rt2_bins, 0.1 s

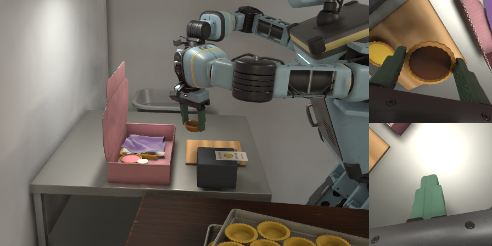R 546 -186 174, 25 34 -91, 82 -57 1, 0. L 502 88 116, -10 -10 -99, 70 -72 0, 64. Base. Camera 509 1333 580, 2 -94 -35, -100 -3 3

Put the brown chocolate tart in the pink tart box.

0 128 128 128 128 128 128 255 137 133 128 128 127 129 108 128 128 128
